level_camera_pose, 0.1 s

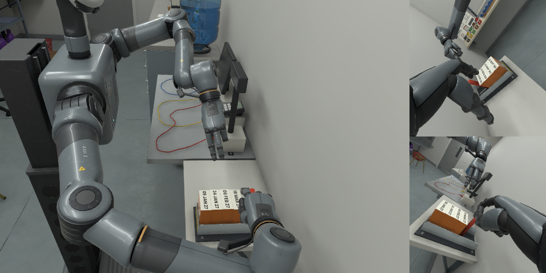R 143 556 445, 3 90 43, 6 -43 90, 0, tips 35 78 94, 30 111 121, 6 40 65, -13 38 60. L 67 524 695, 28 96 2, -9 1 100, 96, tips 17 13 122, 29 -104 124, 6 -107 125, -13 -40 67. Camera 747, 4 58 81, 100 -6 0
R536639361503590543506457590000t500500500i500500500m500500500r500500500 L517631424528596502491501600096t500500500i500500500m500500500r500500500

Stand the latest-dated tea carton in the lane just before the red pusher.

done
